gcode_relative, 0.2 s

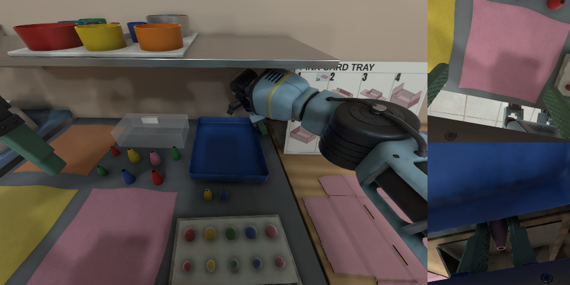R 672 -184 28, 0 -49 -87, 100 1 0, 22. L 327 283 237, 0 0 -100, 0 -100 0, 110. Base. Head 2 44. Camera 216 2 391, 72 2 -70, 3 -100 0

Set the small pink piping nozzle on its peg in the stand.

T1 G91 G1 X-0.3 Y-0.1 Z0.3 A0.0 B0.0 C0.0 S17.2
